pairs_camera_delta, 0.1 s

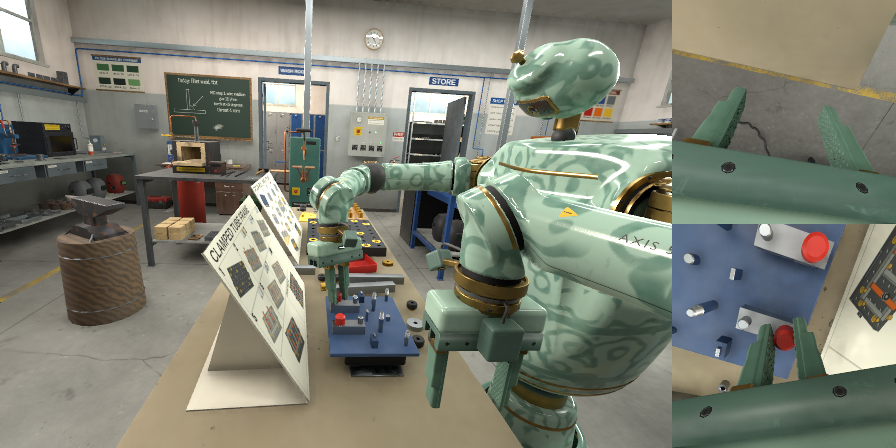R 5 153 660, 6 99 10, -83 11 -55, 19. L 152 196 357, -5 97 26, 100 3 8, 69. Base. Camera 1264, 5 -96 -27

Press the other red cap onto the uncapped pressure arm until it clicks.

R: position x=-1 y=+2 z=+1 grip=-19 | L: position x=+0 y=+0 z=+0
